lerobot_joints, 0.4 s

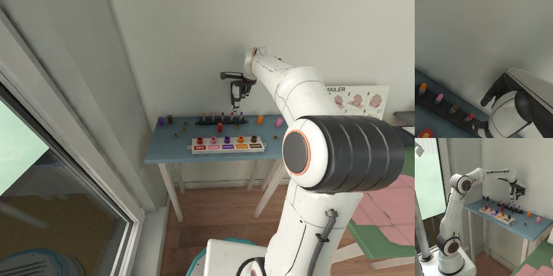R joints -8 14 81 -12 53 -17, 732 118 118, 5 2 -100, 98 17 5, 21, tips 22 37 177, 22 96 178, 9 62 105, -14 57 94, -30 55 85. Torso joints 292. Base. Camera 24 168 515, 73 10 -67, 13 -99 0
{"j1.pos": -7.5, "j2.pos": 14.0, "j3.pos": 80.6, "j4.pos": -11.7, "j5.pos": 53.2, "j6.pos": -17.1, "grip.pos": 15, "thumb_x.pos": 21.6, "thumb_y.pos": 36.9, "thumb_z.pos": 176.6, "index_x.pos": 21.8, "index_y.pos": 96.2, "index_z.pos": 178.5, "middle_x.pos": 8.9, "middle_y.pos": 61.7, "middle_z.pos": 105.5, "ring_x.pos": -14.3, "ring_y.pos": 57.0, "ring_z.pos": 94.0, "little_x.pos": -30.5, "little_y.pos": 55.5, "little_z.pos": 84.8, "t1.pos": 292.2, "forward.pos": 0.0, "left.pos": 0.0, "turn_left.pos": 0.0}

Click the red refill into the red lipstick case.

{"j1.pos": -7.8, "j2.pos": 15.6, "j3.pos": 81.5, "j4.pos": -10.8, "j5.pos": 50.6, "j6.pos": -16.6, "grip.pos": 15, "thumb_x.pos": 21.5, "thumb_y.pos": 37.5, "thumb_z.pos": 176.6, "index_x.pos": 21.6, "index_y.pos": 95.7, "index_z.pos": 178.4, "middle_x.pos": 8.8, "middle_y.pos": 61.9, "middle_z.pos": 105.8, "ring_x.pos": -14.3, "ring_y.pos": 57.1, "ring_z.pos": 93.6, "little_x.pos": -29.6, "little_y.pos": 55.3, "little_z.pos": 84.2, "t1.pos": 292.3, "forward.pos": 0.0, "left.pos": 0.0, "turn_left.pos": 0.0}
